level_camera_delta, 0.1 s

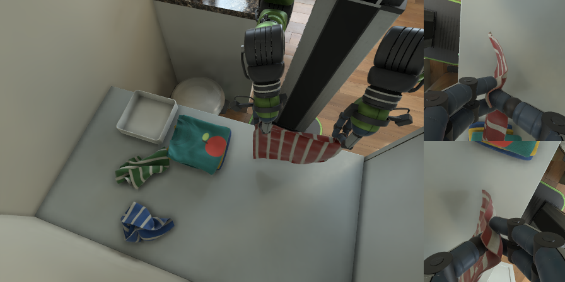R 113 581 283, 6 100 0, -13 0 99, 0, tips 0 -3 145, 12 4 147, -12 3 147. L 306 547 226, -2 100 -1, -28 -1 -96, 0, tips 0 2 140, 12 -6 144, -12 -3 144. Base. Camera 831, -5 93 37, 100 5 0

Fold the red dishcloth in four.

R500491507499504507500t500529481i500476486m500475485 L508505503501497498500t500482489i500517491m500516492 B500500500
